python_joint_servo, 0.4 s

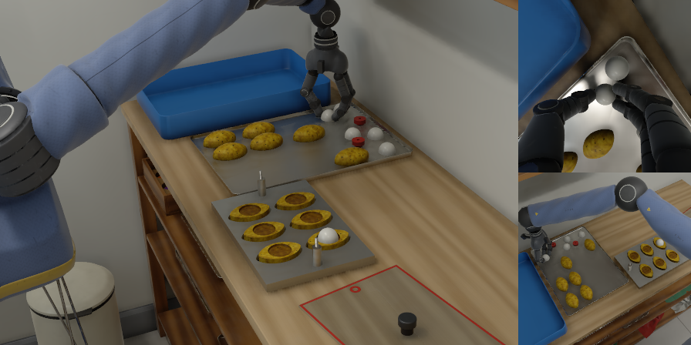R joints 112 -8 -133 58 -60 41 -148, 950 130 27, 1 0 -100, 60 -80 0, 27, tips 0 -26 177, 15 23 179, -15 25 178. Torso joints 536. Base. Camera -161 -1623 958, 40 79 -47, 87 -48 -6
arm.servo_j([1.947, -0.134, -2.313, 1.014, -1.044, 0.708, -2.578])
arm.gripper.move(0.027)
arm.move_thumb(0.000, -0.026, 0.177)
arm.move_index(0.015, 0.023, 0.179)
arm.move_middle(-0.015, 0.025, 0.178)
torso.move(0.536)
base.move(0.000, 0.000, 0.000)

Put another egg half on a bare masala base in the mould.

arm.servo_j([1.954, -0.133, -2.312, 1.017, -1.047, 0.714, -2.579])
arm.gripper.move(0.011)
arm.move_thumb(0.000, -0.021, 0.176)
arm.move_index(0.015, 0.020, 0.178)
arm.move_middle(-0.015, 0.022, 0.177)
